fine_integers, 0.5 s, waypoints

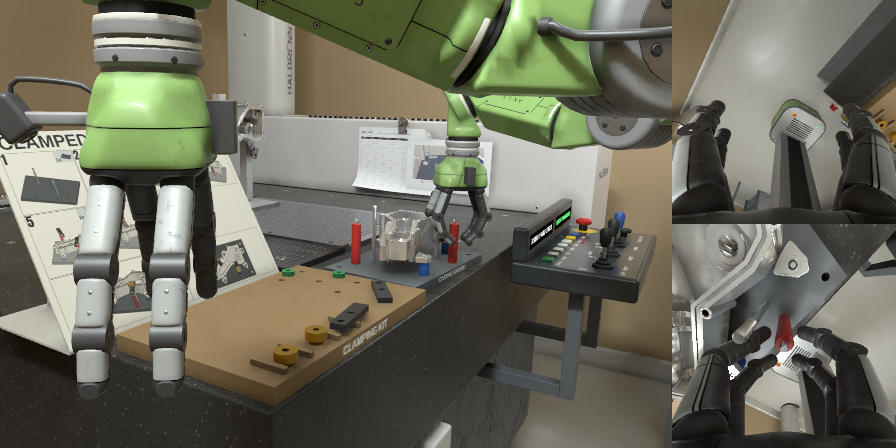R 401 -385 921, 0 0 -100, -84 -55 0, 28, tips 19 -21 147, 18 22 146, -18 17 145, -18 -16 146. L 415 396 1025, 0 0 -100, 49 -87 0, 126, tips 18 74 147, 18 -74 147, -18 -74 147, -18 74 147. Base. Camera 174 664 1157, 40 -89 -20, -91 -42 2
40127,-38452,92135,-27620,14926,-42,2777,1866,-2130,14661,1842,2247,14636,-1842,1670,14543,-1842,-1600,14559,41456,39650,102488,-30365,-8032,-13,12610,1843,7400,14657,1842,-7407,14654,-1842,-7407,14654,-1842,7408,14653,0,0,0

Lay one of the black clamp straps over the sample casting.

40127,-38452,95135,-27647,14945,46,2716,1867,-2213,14657,1842,2158,14636,-1842,2119,14649,-1842,-2098,14621,41447,39690,102497,-30355,-8028,-41,12610,1843,7401,14657,1842,-7408,14653,-1842,-7408,14653,-1842,7408,14653,-12,40,3
